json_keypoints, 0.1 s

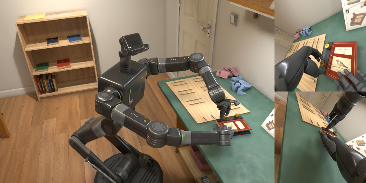R 613 14 -6, -1 23 -97, -10 97 23, 30, tips 55 104 74, 27 144 97, 4 153 102, -18 145 97, -40 123 85. L 586 175 62, 0 0 -100, -20 -98 0, 28, tips 15 -25 124, 24 -68 125, 6 -68 125, -10 -41 66, -22 -39 60. Base. Camera 758 -1066 955, -44 74 -51, 88 48 -6
{"right": {"points": [614.3, -13.8, 110.8, 615.0, -10.1, -11.7, 610.2, 38.1, -0.2], "thumb": [55.0, 103.8, 74.4], "index": [26.7, 143.8, 96.7], "middle": [4.2, 153.4, 102.0], "ring": [-17.6, 145.0, 97.5], "little": [-39.9, 122.8, 85.1]}, "left": {"points": [586.1, 174.9, 181.7, 581.1, 151.6, 61.7, 590.7, 198.4, 61.7], "thumb": [15.2, -25.3, 124.3], "index": [23.8, -67.8, 125.2], "middle": [5.9, -68.2, 124.9], "ring": [-9.8, -40.6, 65.6], "little": [-21.5, -38.6, 59.6]}, "base": [0.0, 0.0, 0.000]}

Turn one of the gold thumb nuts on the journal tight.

{"right": {"points": [614.2, -10.5, 100.9, 613.5, -6.9, -20.3, 610.1, 27.1, -14.3], "thumb": [55.9, 104.2, 74.6], "index": [26.7, 143.9, 96.5], "middle": [4.3, 130.8, 120.7], "ring": [-17.6, 144.9, 97.3]}, "left": {"points": [586.8, 174.7, 181.3, 582.3, 154.8, 61.3, 590.6, 194.8, 61.3], "thumb": [15.2, -26.3, 124.3], "index": [23.8, -66.8, 125.2], "middle": [6.9, -68.2, 124.9], "little": [-21.1, -39.1, 59.3]}}
